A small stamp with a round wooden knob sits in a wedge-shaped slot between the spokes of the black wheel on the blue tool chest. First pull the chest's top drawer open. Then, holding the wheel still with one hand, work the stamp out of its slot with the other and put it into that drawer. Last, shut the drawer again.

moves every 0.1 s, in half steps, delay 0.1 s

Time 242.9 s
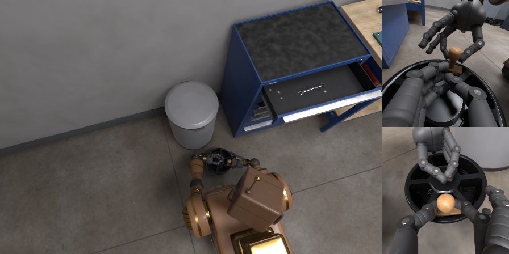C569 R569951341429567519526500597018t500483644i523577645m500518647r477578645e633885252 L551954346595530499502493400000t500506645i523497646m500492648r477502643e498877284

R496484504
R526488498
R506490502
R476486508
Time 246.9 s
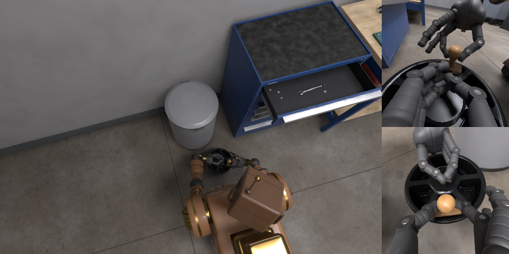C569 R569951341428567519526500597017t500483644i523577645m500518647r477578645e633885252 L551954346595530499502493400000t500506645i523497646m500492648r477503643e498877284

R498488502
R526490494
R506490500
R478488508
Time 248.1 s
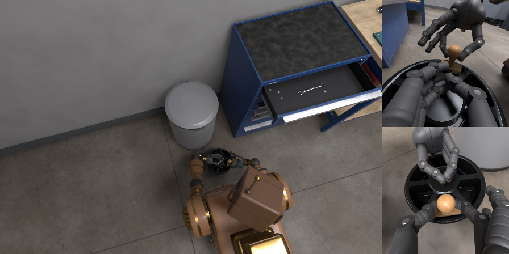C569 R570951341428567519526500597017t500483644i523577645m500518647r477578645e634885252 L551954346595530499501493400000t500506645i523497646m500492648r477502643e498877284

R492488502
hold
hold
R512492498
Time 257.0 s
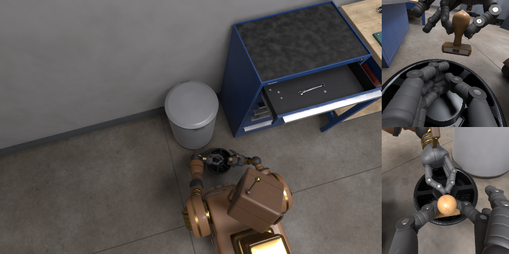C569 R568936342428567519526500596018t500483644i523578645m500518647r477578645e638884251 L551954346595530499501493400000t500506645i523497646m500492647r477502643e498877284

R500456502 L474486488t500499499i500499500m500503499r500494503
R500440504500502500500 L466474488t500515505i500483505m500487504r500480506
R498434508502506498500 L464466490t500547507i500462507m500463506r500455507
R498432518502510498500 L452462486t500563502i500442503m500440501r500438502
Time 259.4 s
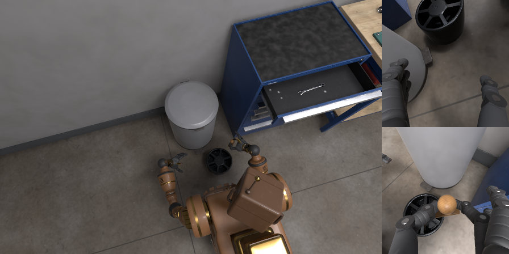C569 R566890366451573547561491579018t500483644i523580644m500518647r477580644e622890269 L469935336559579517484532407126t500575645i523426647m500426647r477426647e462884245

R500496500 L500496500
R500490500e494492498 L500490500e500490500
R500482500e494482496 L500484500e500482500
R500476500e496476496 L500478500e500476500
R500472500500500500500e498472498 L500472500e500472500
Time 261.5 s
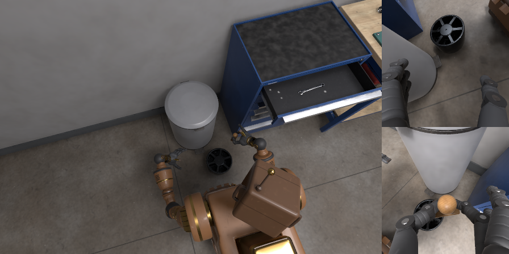C569 R566849366451573547561491578018t500483644i523580644m500518647r477580644e621851270 L469894336559579517484532407126t500575645i523426647m500426647r477426647e462845245

R502458498e500458498 L500458500e500458500
R500456498e498458500 L500456500e500458500
R500456500e498458500 L500458500e500458500
R500458500e498458500 L500460500e500458500
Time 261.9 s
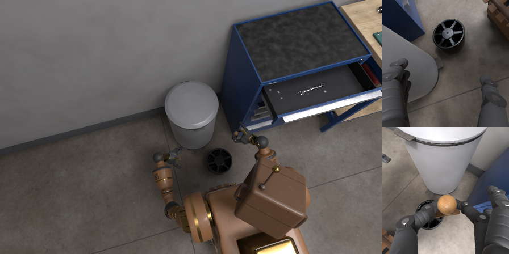C569 R566841366451573547561491578018t500483644i523580644m500518647r477580644e621841270 L469886336559579517484532407126t500575645i523426647m500426647r477426647e462836245

R500460500e500458498 L500460500e500458500
R500458500e500458500 L500456500e500458500
R500458500e500458500 L500458500e500458500
R500456500e498458500 L500456500e500458500
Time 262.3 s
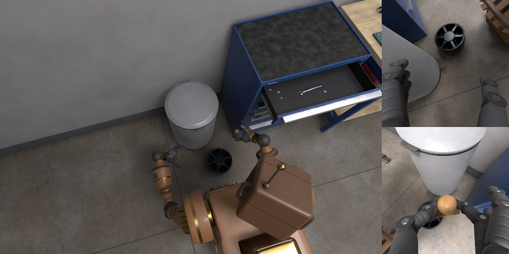C569 R566832366451573547561491578018t500483644i523580644m500518647r477580644e621832270 L469877336559579517484532407126t500575645i523426647m500426647r477426647e462827245

R500458500e500458498 L500458500e500458500
R500456500e500458500 L500456500e500458500
R502456498e500458500 L500456498e500458500
R502458500e500458498 L500458498e500458500
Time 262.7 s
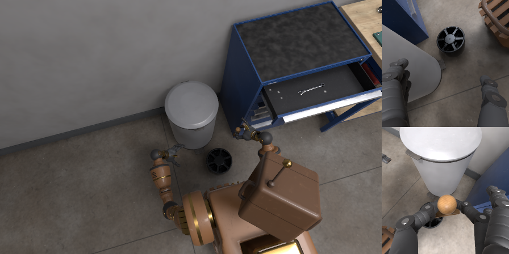C569 R566823366451573547561491578018t500483644i523580644m500518647r477580644e621823270 L469867337559579517484532407126t500575645i523426647m500426647r477426647e462817245

R500456500e498458500 L500458500e500458500
R500456500e498458500 L502456500e500458500
R500456500e498458500 L500458500e500458500
R500458500e500458500 L500458500e500458500
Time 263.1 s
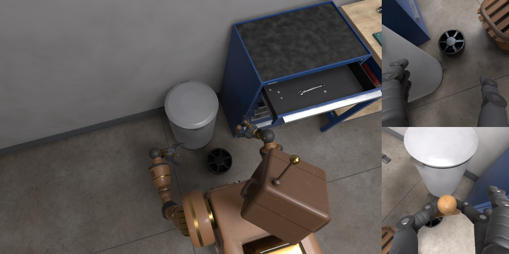C569 R566813366451573547561490578018t500483644i523580644m500518647r477580644e621814270 L469858336559579517484532407126t500575645i523426647m500426647r477426647e462808245

R500460500e500458498 L500458500e500458502
R500456500e500458498 L500456500e500458500
R502456498e500458500 L500456500e500458500
R500456498e500460500 L500458500e500458500
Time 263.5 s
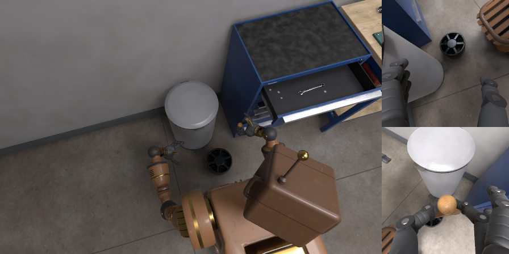C569 R566804366451573547561491578018t500483644i523580644m500518647r477580644e621804270 L469849336559579517484532407126t500575645i523426647m500426647r477426647e462799245

R500458500e498460500 L500460500e500460500
R500458500e498460500 L500460500e500460500
R500462500e500460498 L500462500e500460500
R500468500e500460494 L500466500e502460500
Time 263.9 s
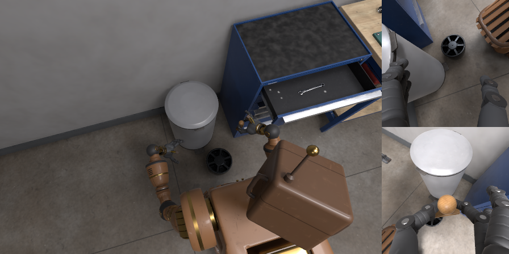C569 R566795366451573547561490578018t500483644i523580644m500518647r477580644e621796270 L469840336559579517484532407126t500575645i523426647m500426647r477426647e462790245

R500474500e500464492 L500474498e502464502
R502482498e500474494 L500482498e502476500
R500488498e500488498 L500488500e500488500
Re498496500
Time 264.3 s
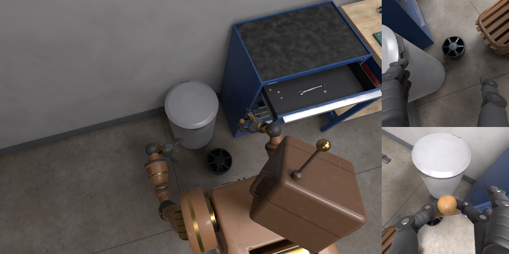C569 R566790366451574547561491578018t500483644i523580644m500518647r477580644e621790269 L469835336559579517484532407126t500575645i523426647m500426647r477426647e462784245

R500496502 L500496500
hold
hold
hold
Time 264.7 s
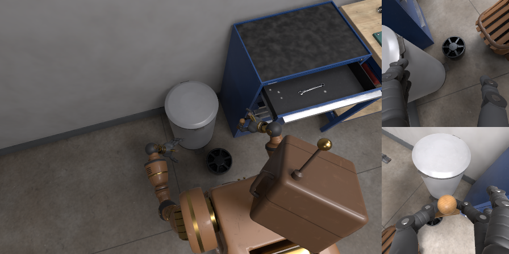C569 R566790366451573547561491578018t500483644i523580644m500518647r477580644e621790269 L469835336559579517484532407126t500575645i523426647m500426647r477426647e462784245

R502472506502500500500
R504446514504500500500
R506428518506500500500
R506420522506500500500
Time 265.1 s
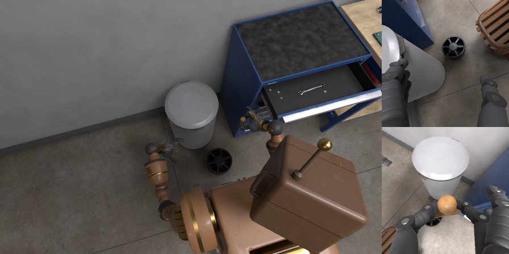C569 R567782368451572549561489578018t500483644i523580644m500518647r477580644e623789277 L469835336559579517484532407126t500575645i523426647m500426647r477426647e462784245

R510414524506502500500
R514416524506504500500
R518418526506506500500
R526422528506508498500
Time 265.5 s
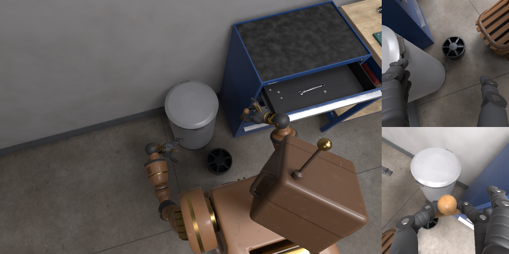C569 R569764373452570553563485576018t500483644i523580644m500518647r477580644e628785294 L469835336559579517484532407126t500575645i523426647m500426647r477426647e462784245

R538428530506512498500
R546434532504516500500
R554440532502518500500
R560446532500520500500
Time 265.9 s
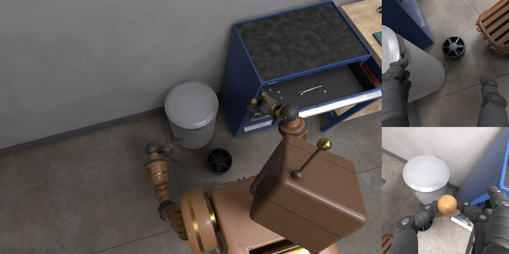C569 R578749380459569560570482569018t500483644i523580644m500518647r477580644e643774309 L469835336559579517484532407126t500575645i523426647m500426647r477426647e462784245

R564450534500522502500
R566456533500524502500
R570468533500526500500
R574482533498526500500
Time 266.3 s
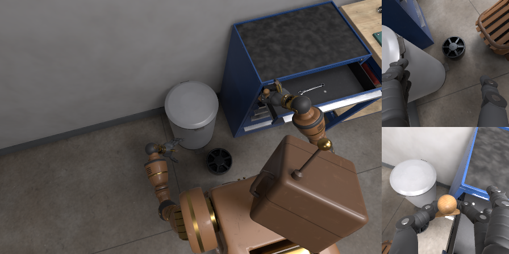C569 R592739388469568566581483556018t500483644i523580644m500518647r477580644e663757314 L469835336559579517484532407126t500575645i523426647m500426647r477426647e462784245

R574502533496526502500
R574518533494526502500
R570534531494526502500
R564544528494524504500
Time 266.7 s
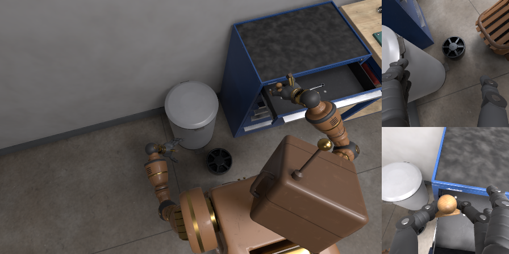C569 R609741396482571568591486539018t500483644i523580644m500518647r477580644e678742308 L469835336559579517484532407126t500575645i523426647m500426647r477426647e462784245

R554542522494518504500
R540532516496514502500m500491497
R522518508498508502500m500492497r500499501
hold
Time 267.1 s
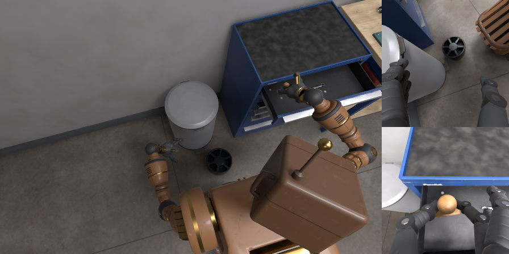C569 R619749400489573567596489528018t500483644i523580644m500518647r477580644e684735304 L469835336559579517484532407126t500575645i523426647m500426647r477426647e462784245

hold
Rr500501500
hold
hold
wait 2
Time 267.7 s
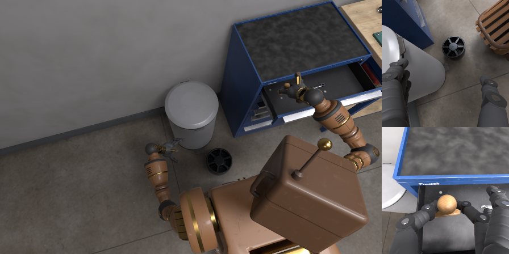C569 R620750400489573567596490527018t500483644i523580644m500518647r477581644e684735304 L469835336559579517484532407126t500575645i523426647m500426647r477426647e462784245

hold
R506518506500502500500
R512536514500504500500
R516548516500504500500
R514550514500504500500
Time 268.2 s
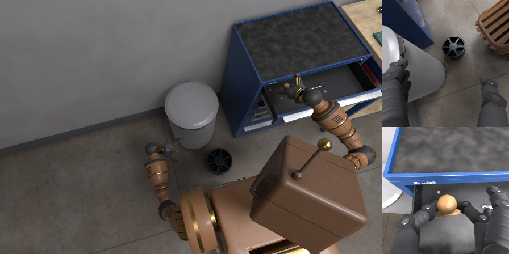C569 R622756402490573567596490525018t500483644i523580644m500518647r477581644e683739302 L469835336559579517484532407126t500575645i523426647m500426647r477426647e462784245

R510546508
R504540504500502500500
R502538502
R500538500
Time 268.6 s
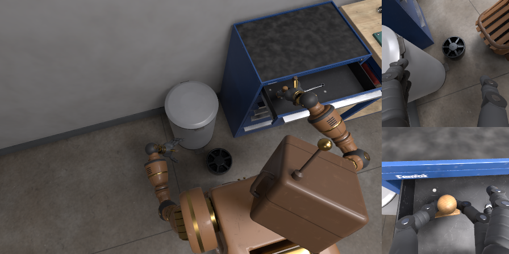C569 R623766404491573567597490524018t500483644i523580644m500518647r477581644e680746300 L469835336559579517484532407126t500575645i523426647m500426647r477426647e462784245

R500528500
R500520500
R500516498
R500512498
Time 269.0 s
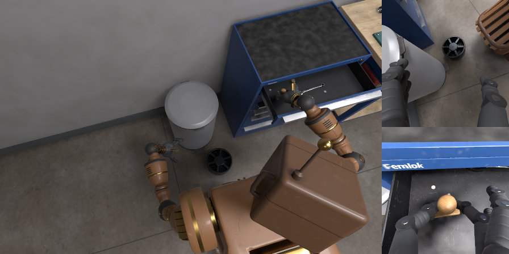C569 R623772404491573567597490524018t500483644i523580644m500518647r477581644e678750298 L469835336559579517484532407126t500575645i523426647m500426647r477426647e462784245

R500506500
hold
hold
hold
R500502500
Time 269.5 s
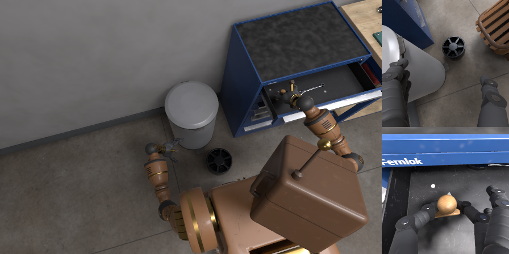C569 R623772404491573567597490524018t500483644i523580644m500518647r477581644e678751298 L469835336559579517484532407126t500575645i523426647m500426647r477426647e462784245

R500506500
R500508498
R500508498t500503499m500494498
Rt500501500m500498500
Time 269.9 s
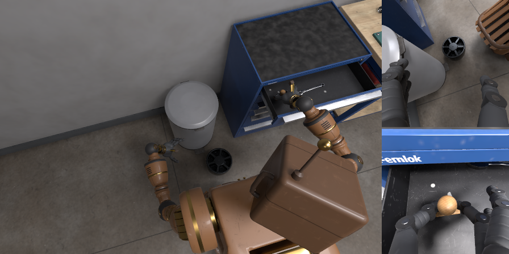C569 R623774404491573568597490524015t500484643i523580644m500517646r477581644e677752297 L469835336559579517484532407126t500575645i523426647m500426647r477426647e462784245

Rt500498500m500502500
Rt500497500m500504500
Rt500496500m500505500
Rt500493500i500504498m500507500r500504498
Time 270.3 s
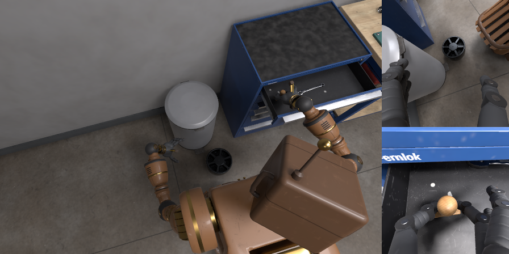C569 R623774404491573567597490524021t500482643i523580644m500520646r477581644e677752297 L469835336559579517484532407126t500575645i523426647m500426647r477426647e462784245

Rt500484501i500512493m500514500r500512492
Rt500484501i500514492m500513500r500516489
Rt500487501i500513491r500515489
Ri500511492r500510493
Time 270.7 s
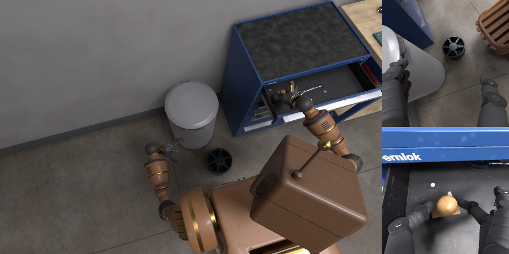C569 R623774404491573567597490524048t500467644i523593637m500533647r477595635e677752297 L469835336559579517484532407126t500575645i523426647m500426647r477426647e462784245

Ri500509493r500506496
Ri500507495r500504497
R500496500
R500476500r500501499
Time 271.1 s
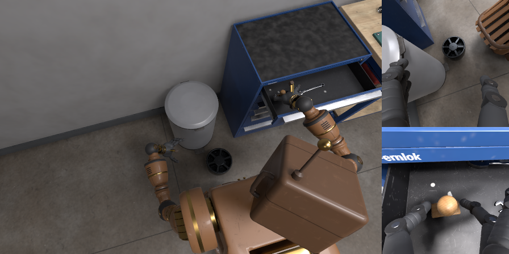C569 R623774404491573567597490524053t500464645i523602629m500535647r477601630e677752297 L469835336559579517484532407126t500575645i523426647m500426647r477426647e462784245

R500454500
R500442498r500502498
R496440496500498500500
R480444488502492498500
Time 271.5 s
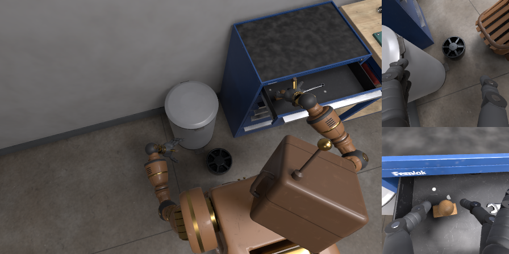C569 R623763403491573568596490524053t500464645i523602629m500535647r477601631e681744301 L469835336559579517484532407126t500575645i523426647m500426647r477426647e462784245

R464452480502486494500
R442464468504478490500
R428476459504472488500
R426488457506468488500
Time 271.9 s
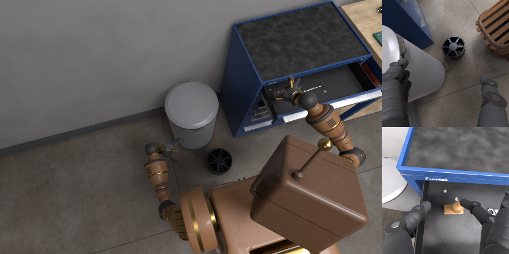C569 R611755397485572567591483538053t500464645i523602629m500535647r477601631e676750304 L469835336559579517484532407126t500575645i523426647m500426647r477426647e462784245

R428496461506466488500
R434504463506468486500
R436508464506468486500
R438514466504468488500
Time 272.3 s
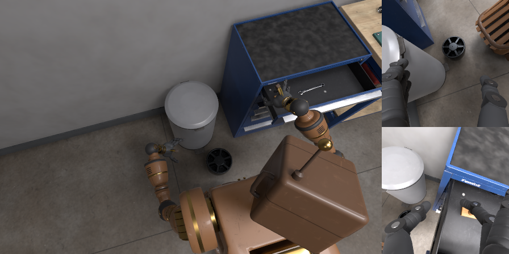C569 R596755389476571566576472558053t500464645i523602629m500535647r477601631e661765304 L469835336558579517484532407126t500575645i523426647m500426647r477426647e462784245

R442520466504468488500t500495500m500504500
R444528466502466488500t500487500m500513500
R444538466500466488500t500479500m500520500
R446554468500466488500t500473500m500525500
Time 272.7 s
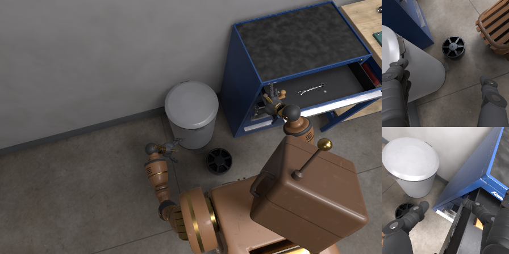C569 R583761381466573560556464574073t500454645i523602629m500545647r477601631e643778299 L469835336558579517484532407126t500575645i523426647m500426647r477426647e462784245

R450568470496468488500t500471500m500527500
R458582472492470490500t500477499m500521499
R464590474492472492500t500487499m500512499
R470594478490476492500t500494499
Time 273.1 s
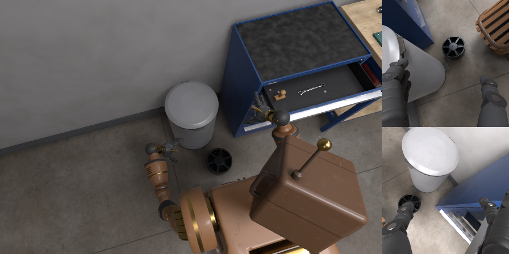C569 R573779375460578548535464587126t500426645i523602629m500573646r477601631e628787287 L469835336559579517484532407126t500575645i523426647m500426647r477426647e462784245

R472596478488478492500t500498500
R474596480488478492500
R476598480490480492500
R478598480490482494500
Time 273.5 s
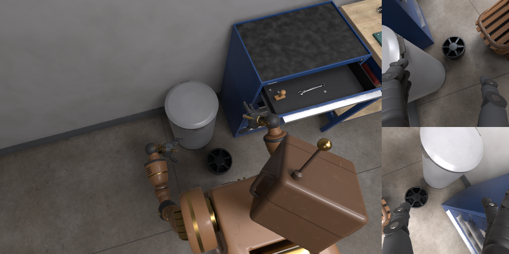C569 R568800370458584535518470594126t500424645i523602629m500574646r477601631e618790278 L469835336559579517484532407126t500575645i523426647m500426647r477426647e462784245

R480598480490482494500
R482598482488480494500
R480598482488480494500
R480598480490482494500
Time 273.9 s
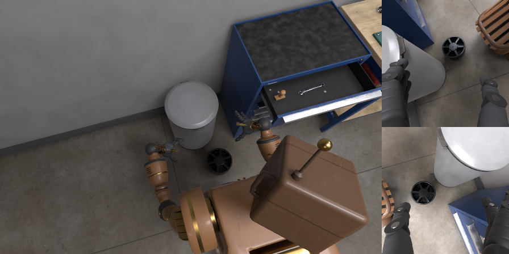C569 R563822366457588521502478598126t500424645i523602629m500574646r477601631e611790274 L469835336559579517484532407126t500575645i523426647m500426647r477426647e462784245

R482598480490482494500
R482598480490482494500
R482596480490482494500
R482596480490482494500
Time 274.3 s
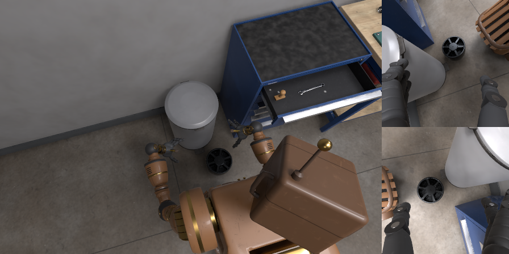C569 R559844361459591508488486598126t500424645i523602629m500574646r477601631e606790274 L469835336558579517484532407126t500575645i523426647m500426647r477426647e462784245

R482598480490480494500
R482598478492480494500
R482596476492482492500
R482594476492482492500
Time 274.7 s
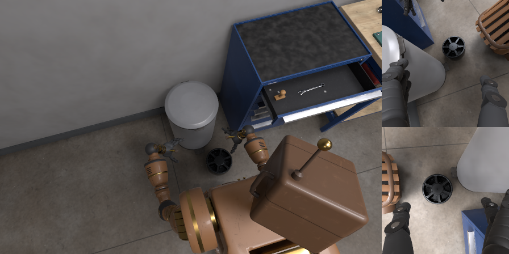C569 R555866356463593495473494596126t500424645i523602629m500574646r477601631e600790280 L469835336558579518484532407126t500575645i523426647m500426647r477426647e462784245

R482588476494482494500
R486572480496486494500
R492550486498490496500
R496524492498496498500
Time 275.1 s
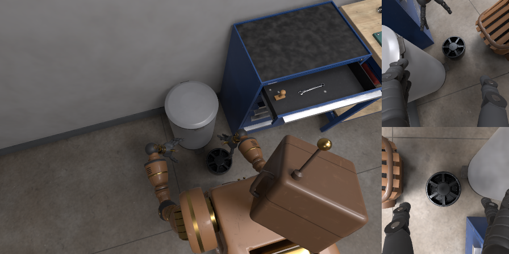C569 R552882352468594487462499592126t500424645i523602629m500574646r477601631e595788287 L469835336559579517484532407126t500575645i523426647m500426647r477426647e462784245

R498508496
hold
R500498500
hold
hold
